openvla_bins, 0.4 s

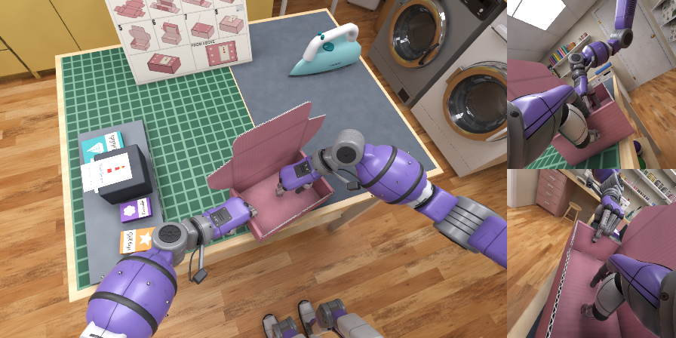R 103 66 757, -7 43 90, -97 17 -16, 22, tips 15 22 124, 15 74 125, 6 44 69, -10 40 62. L -11 125 679, 35 16 92, -75 64 17, 7, tips 15 -31 123, 16 -59 125, 7 -45 63, -10 -43 56. Base. Camera 719, 6 -44 -90

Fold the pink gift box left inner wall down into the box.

128 128 128 128 128 128 68 128 127 127 128 129 128 128 128 129 128 129 130 130 128 132 100 88 146 30 128 131 128 127 123 128 128 128 128 128 128 128 128 128 128
